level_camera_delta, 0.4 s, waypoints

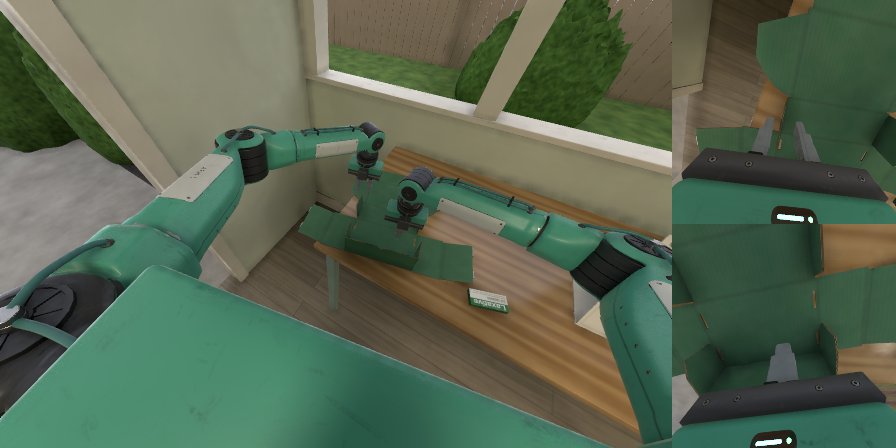R 201 591 415, 0 100 0, 94 0 -35, 0. L 100 585 616, 0 100 0, 94 0 -35, 31. Base. Camera 684, 0 79 61, 100 0 0

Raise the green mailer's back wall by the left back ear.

R495557501500500500500 L501526502501500500500 B500500500
